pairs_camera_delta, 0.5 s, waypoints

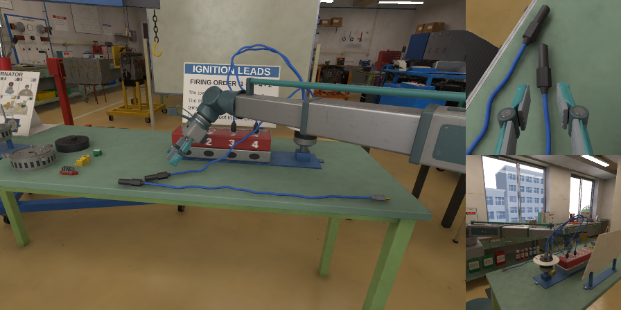R -188 11 809, -61 79 4, -42 -36 83, 31. Base. Camera 389, 3 -92 -38

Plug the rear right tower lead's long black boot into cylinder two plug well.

position x=-27 y=+34 z=+1 rotation rx=+0.1 ry=+0.0 rz=+0.1
